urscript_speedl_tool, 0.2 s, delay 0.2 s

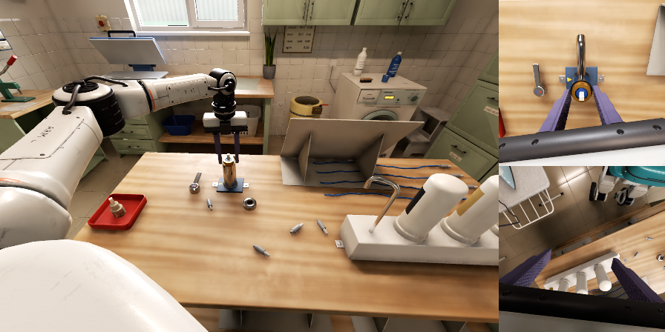R 419 51 44, 0 100 0, -82 0 58, 128. L -73 401 552, 0 100 0, 100 0 9, 47. Head 35 38. Camera 532, 0 62 79, 100 0 0

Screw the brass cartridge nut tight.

speedl(in_tool([0.000, 0.000, 0.000, 0.00, 0.00, 0.00]), a=5) # right
rq_move(0) # right
speedl(in_tool([0.000, 0.000, 0.000, 0.00, 0.01, -2.08]), a=5) # left
rq_move(161) # left
set_head([0.00, 0.00])
